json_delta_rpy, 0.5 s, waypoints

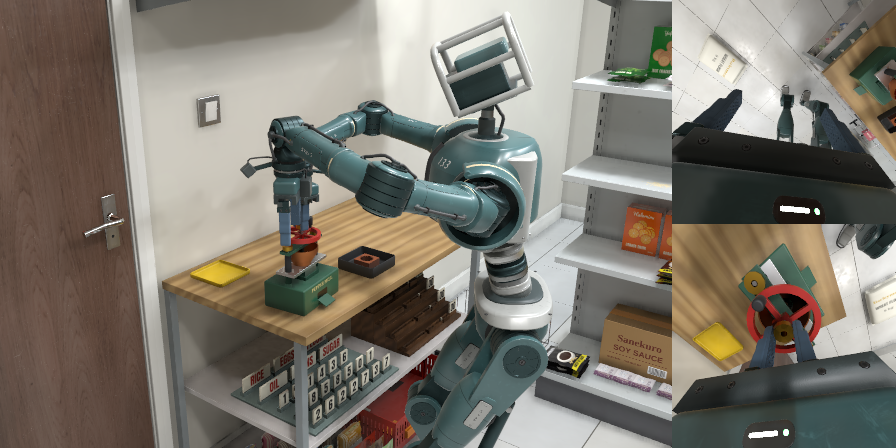R 484 -139 222, 0 0 -100, -68 73 0, 25. L 442 238 354, 0 0 -100, 0 -100 0, 110. Base. Camera 184 1636 904, 11 -93 -35, -99 -11 0

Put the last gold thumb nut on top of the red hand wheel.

{"right": {"position": {"x": -1.1, "y": -0.3, "z": -3.0}, "rotation": {"roll": -0.1, "pitch": -0.1, "yaw": -0.1}, "grip": 0.00}, "left": {"position": {"x": 0.0, "y": 0.0, "z": 0.1}}, "base": {"forward": 0.1, "left": -0.1, "turn_left": 0.0}}
